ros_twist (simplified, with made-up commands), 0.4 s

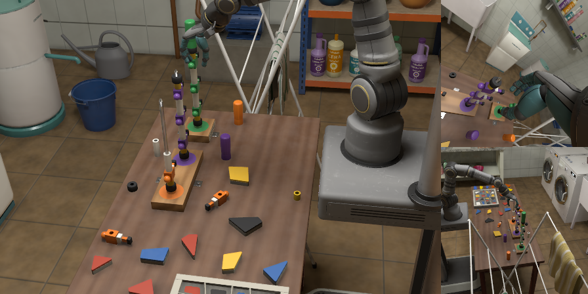R 517 -137 336, 0 1 -100, 91 -42 0, 37, tips 13 15 104, 20 64 105, 6 64 105. Base. Camera 158 1237 1069, 18 -79 -58, -98 -19 -4

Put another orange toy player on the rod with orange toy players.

twist: {linear: {x: -0.039, y: 0.022, z: 0.003}, angular: {x: -0.11, y: 0.04, z: 0.70}}
gripper: {position: 0.037}
thumb: {thumb_x: 0.000, thumb_y: 0.000, thumb_z: 0.000}
index: {index_x: 0.000, index_y: 0.000, index_z: 0.000}
middle: {middle_x: 0.000, middle_y: 0.000, middle_z: 0.000}
cmd_vel: {linear: {x: 0.000, y: 0.000}, angular: {z: 0.000}}
